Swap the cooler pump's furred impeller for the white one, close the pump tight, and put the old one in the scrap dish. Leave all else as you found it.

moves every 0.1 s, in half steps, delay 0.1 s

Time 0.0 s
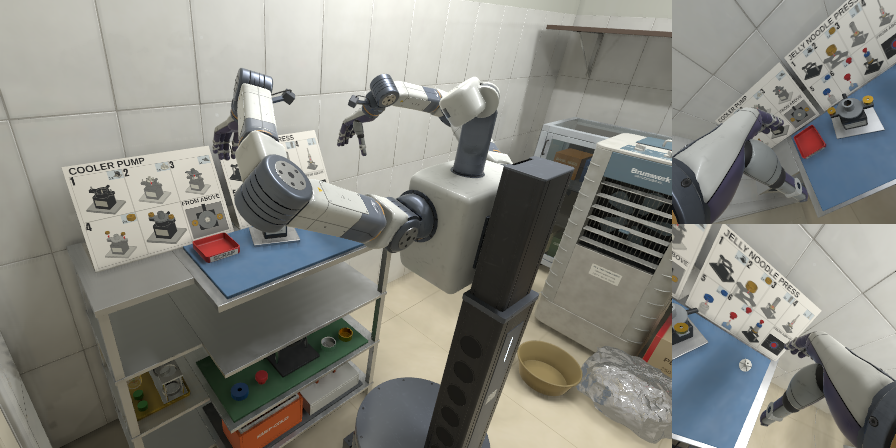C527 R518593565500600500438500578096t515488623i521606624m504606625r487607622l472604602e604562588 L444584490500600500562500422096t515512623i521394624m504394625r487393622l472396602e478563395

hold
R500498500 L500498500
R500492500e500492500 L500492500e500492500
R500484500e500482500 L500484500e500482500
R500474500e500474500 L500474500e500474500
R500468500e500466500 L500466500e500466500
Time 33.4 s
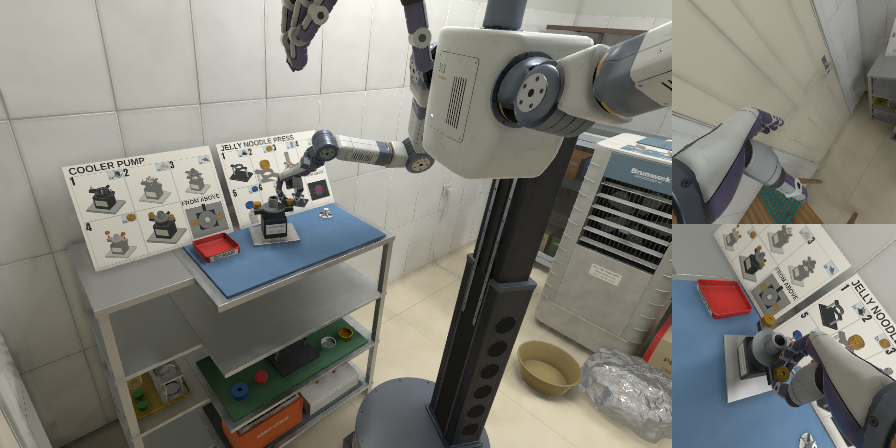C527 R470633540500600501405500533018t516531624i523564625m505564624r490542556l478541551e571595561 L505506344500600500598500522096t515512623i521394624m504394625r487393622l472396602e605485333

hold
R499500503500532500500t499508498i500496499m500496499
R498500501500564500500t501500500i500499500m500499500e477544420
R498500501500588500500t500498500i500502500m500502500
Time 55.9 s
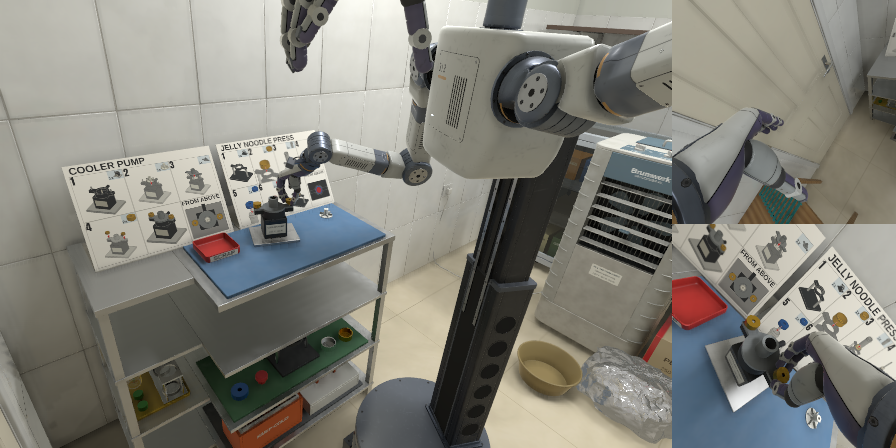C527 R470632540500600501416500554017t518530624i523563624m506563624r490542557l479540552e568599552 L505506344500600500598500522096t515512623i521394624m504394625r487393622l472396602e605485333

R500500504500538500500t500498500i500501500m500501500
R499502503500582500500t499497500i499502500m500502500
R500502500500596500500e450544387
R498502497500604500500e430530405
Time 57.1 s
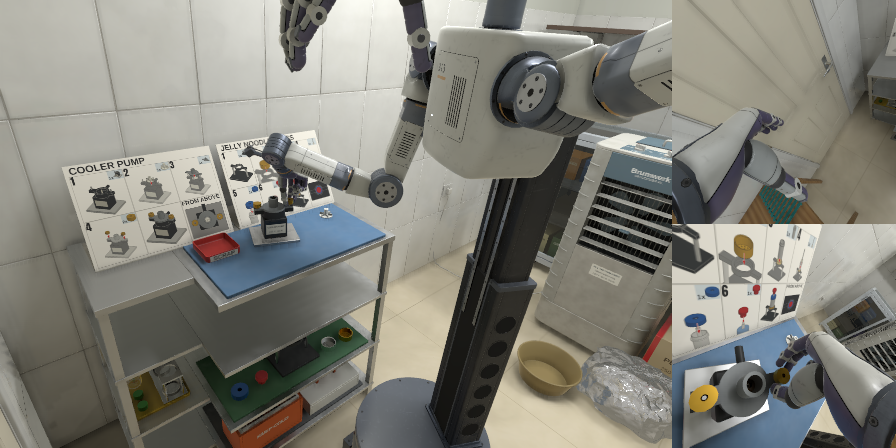C527 R469632541500600500534500594024t515527624i524566625m506566625r490540565l479539559e541604510 L504506344500600500598500522096t515512623i521394624m504394625r487393622l472396602e605485333

R502500503500402500500t501516496i499493499m500491497r500500497l501500497e584512577
R502498503501398502500t500518495i499494499m500491497r500500497e585500612
R501498502499398503500m500492497r500500497l500500498e580486637
R501500502498394501500t498519494i499494498r500500497l500500498
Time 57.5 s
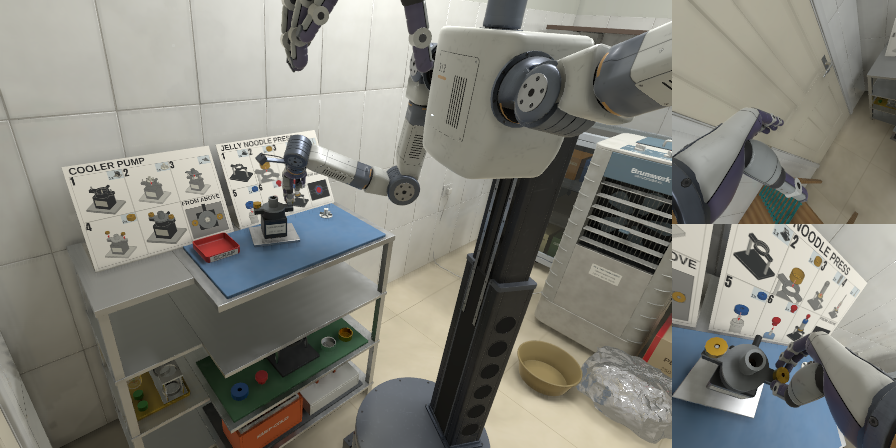C527 R469632541501600501472499596018t518529624i523562625m506562625r490540562l479539556e556607526 L505506344500600500598500522096t515512623i521394624m504394625r487393622l472396602e605485333

R500500504499396498500t498517495m500493497r500500497l500500498
R500500504500402500500t497515495i499494498l500501498e549448623
R502500503498412501500i499495498m500494497r500501498l500501498
R502500503498444501500t497514496m500494498
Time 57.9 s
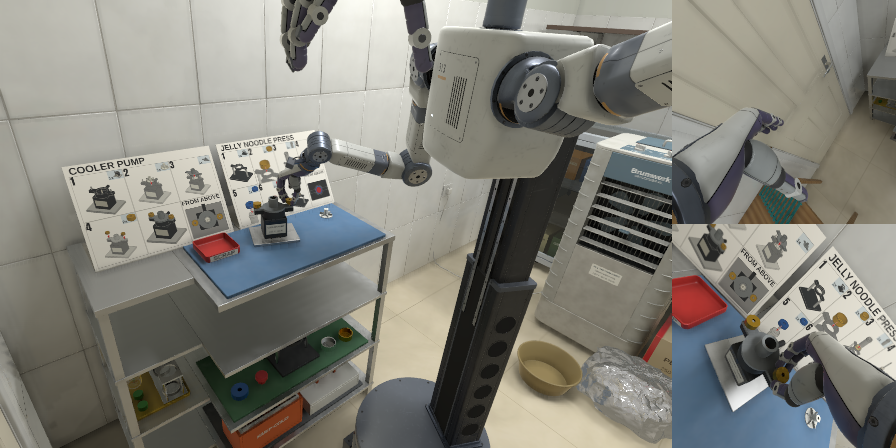C527 R470632541501600501416500554018t517530624i523562625m506563625r491540558l479539553e568600551 L505506344500600500598500522096t515512623i521394624m504394625r487393622l472396602e605485333

R500500504498478501500l500501499
Rt497516495i499492498m500492497r499501499
Rt497517495l500501499
Rt497518494i499491498m500490496r499501499l500501499
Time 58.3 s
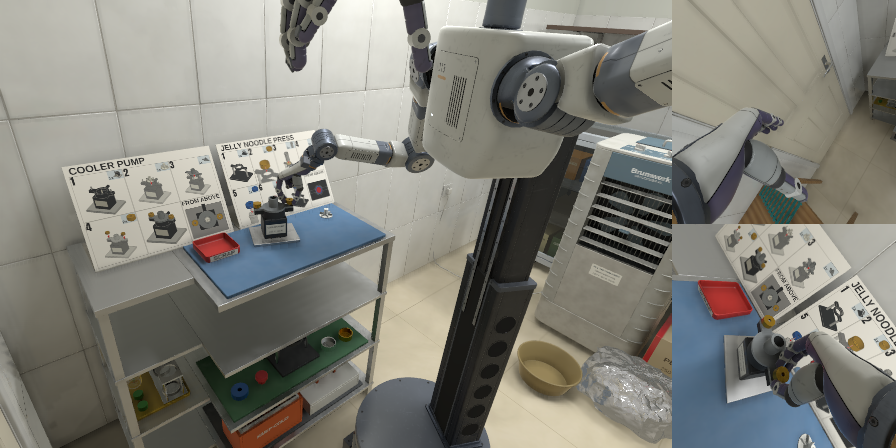C527 R470632541500600501405500532018t517530624i523563625m506563625r490541557l479541552e571594561 L505506344500600500598500522096t515512623i521394624m504394625r487393622l472396602e605485333

Rt498509498i499496499m500495499
R500500504500504500500t501500500i499500500m499500500r501499501l500499501
R500500504500522500500t500498500i500503500m500502500r501499501l500499501
R499500503500552500500t500497500i500503500m500503500
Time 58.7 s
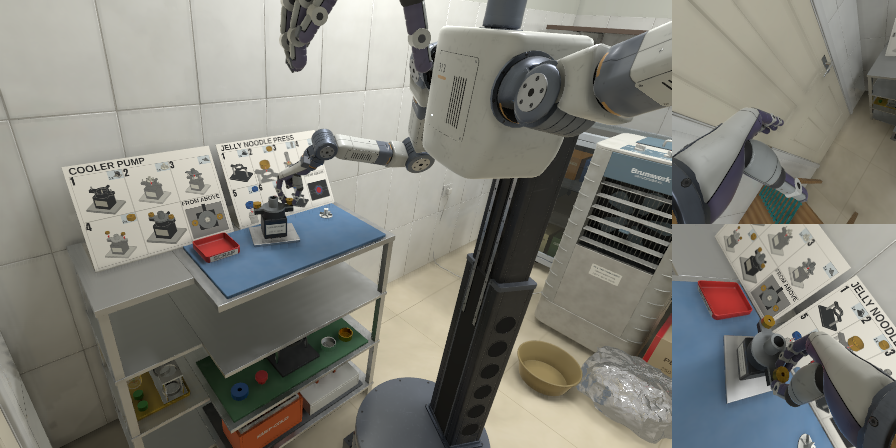C527 R470632541500600501405500533019t517530624i523564625m506564626r490541556l478541551e571594561 L505506344500600500598500522096t515512623i521394624m504394625r487393622l472396602e605485333

R498500501500576500500m500503500
R496500498500590500500e454548390
R498500497500598500500i500499500e440538394
R496500498500600500500e426522421
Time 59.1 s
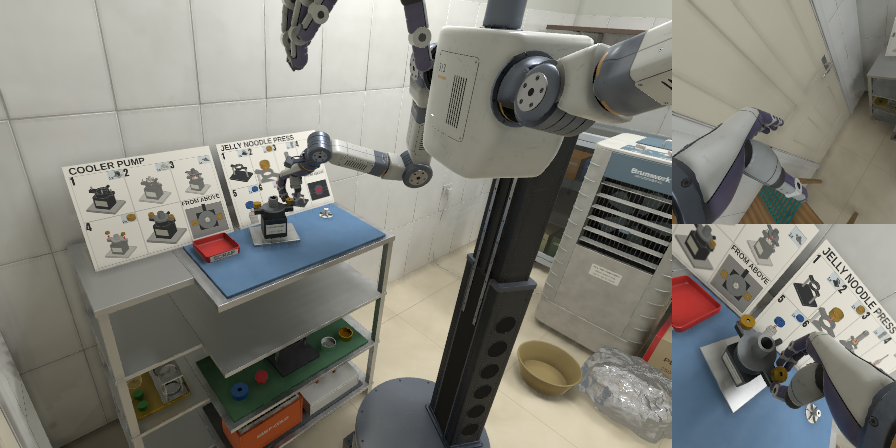C527 R470632541500600500430500572025t517526624i523566625m506567625r491541557l478541552e566603544 L505506344500600500598500522096t515512623i521394624m504394625r487393622l472396602e605485333

R497500499502602499500
R496500500502600499500m500501500r500500501l501500501e415504422
R497498499500598500500i500501500
R496498500500592500500e421488382
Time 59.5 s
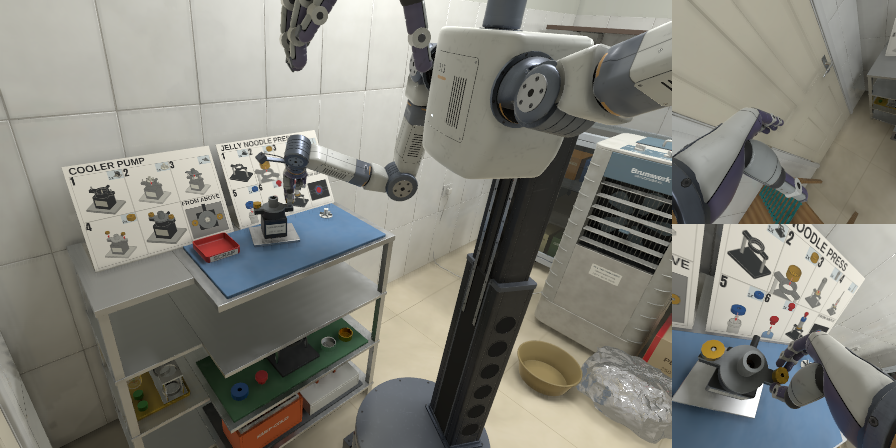C527 R470632541500600500493500600025t517526624i523565625m506567625r491541557l478541552e551606527 L505506344500600500598500522096t515512623i521394624m504394625r487393622l472396602e605485333

R497500499501572497500t498502500i500499500m500499500r499500508l500499507e434484378
R501502494501540497500t499509498i500496499m500496498r499500507l500499506
R502500499502500499500t500515496i499493498m500492497r499501502l500500502e500500496
R501498502500456500500t501519494i499491498m500491497r500500497l501501498e538512542
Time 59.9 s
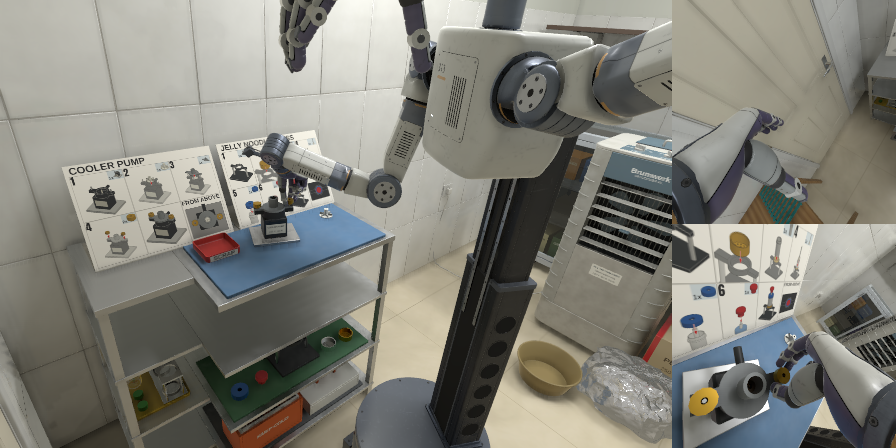C527 R469632541500600500541500591022t516528624i523565625m506566625r490540564l479539558e539604508 L504506344500600500598500522096t515512623i521394624m504394625r487393622l472396602e605485333

R502498503500424500500r500500497
R502498503500406500500i499492498m500493498r500500497l501501498e582516573
R502498503501400502500l500500498e586508590
R500496504501394502500r500501497l500500498e584494629
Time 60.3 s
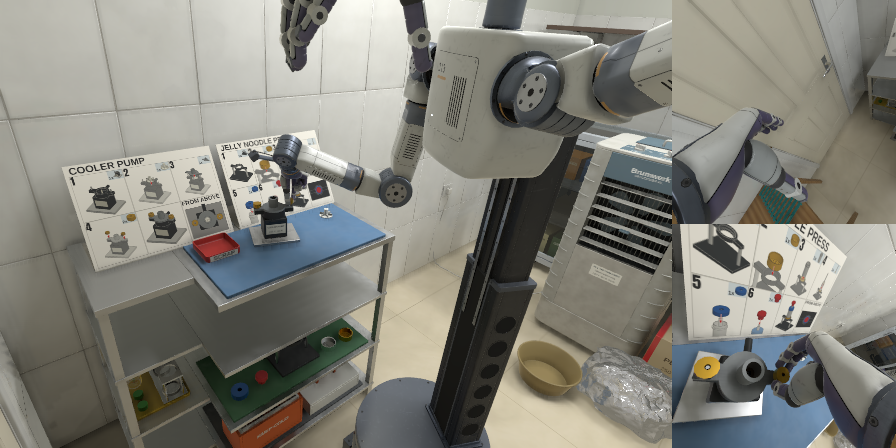C527 R469632541501600500499500600018t516530624i523562625m506563624r490541561l479540555e549607517 L505506344500600500598500522096t515512623i521394624m504394625r487393622l472396602e605485333

R500496504500394500500t500518494r500501497l500500498e577478640
R500496504498394501500
R500496504498398501500r500501498l500501498
R500494504498404501500e543444624
